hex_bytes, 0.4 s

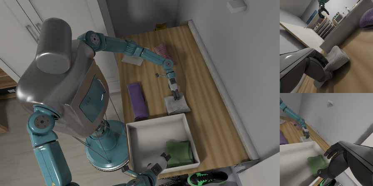R -15 892 199, -3 95 32, 81 -17 56, 49, tips 15 15 124, 21 79 125, 4 79 125. L 121 1111 666, 15 92 -37, -22 40 89, 18, tips 16 -32 123, 21 -64 124, 4 -66 125. Base. Camera 1915, -9 84 54, 99 11 0

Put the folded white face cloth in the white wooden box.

8008008008008008007B88008008008008008008008008007F67DA80C8D98037F1FFF80A7977E78008507EE80082E7F4800800800
